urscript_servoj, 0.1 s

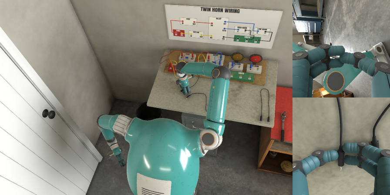R joints 150 37 -118 94 -54 61 26, 493 1 866, 0 -1 -100, -74 -67 1, 7, tips 0 -13 128, 12 10 130, -12 11 130. L joints 45 56 -110 53 -23 70 0, 24 370 455, -68 -63 -38, 24 29 -92, 0, tips 0 6 129, 12 -3 130, -12 -3 130. Torso joints 362. Base. Camera -509 -291 2340, 50 29 -82, 29 -94 -16
servoj([2.6094, 0.6430, -2.0594, 1.6333, -0.9456, 1.0584, 0.4570]) # right
rq_move(241) # right
set_thumb([0.000, -0.013, 0.128]) # right
set_index([0.012, 0.010, 0.130]) # right
set_middle([-0.012, 0.011, 0.130]) # right
servoj([0.7804, 0.9817, -1.9155, 0.9273, -0.3934, 1.2164, -0.0008]) # left
rq_move(255) # left
set_thumb([0.000, 0.006, 0.129]) # left
set_index([0.012, -0.003, 0.130]) # left
set_middle([-0.012, -0.003, 0.130]) # left
set_torso([0.362])
set_base([0.000, 0.000, 0.0000])

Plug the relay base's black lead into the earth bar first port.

servoj([2.6211, 0.6522, -2.0489, 1.6278, -0.9348, 1.0808, 0.4497]) # right
rq_move(248) # right
set_thumb([0.000, -0.012, 0.128]) # right
set_index([0.012, 0.009, 0.129]) # right
set_middle([-0.012, 0.010, 0.129]) # right
servoj([0.7804, 0.9808, -1.9156, 0.9256, -0.3933, 1.2175, -0.0007]) # left
set_index([0.012, -0.002, 0.130]) # left
set_middle([-0.012, -0.002, 0.130]) # left
